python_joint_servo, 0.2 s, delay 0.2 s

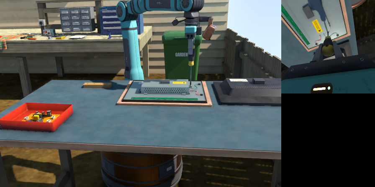R joints -42 -12 102 1 90 -36, 410 319 1051, -1 0 -100, -98 20 1, 31. Base. Camera 1706 240 1296, -93 -12 -33, -12 99 -4
arm.servo_j([-0.736, -0.204, 1.777, 0.009, 1.572, -0.633])
arm.gripper.move(0.031)
base.move(0.000, 0.000, 0.000)

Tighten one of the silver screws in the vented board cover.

arm.servo_j([-0.745, -0.207, 1.783, -0.001, 1.563, 0.413])
arm.gripper.move(0.000)
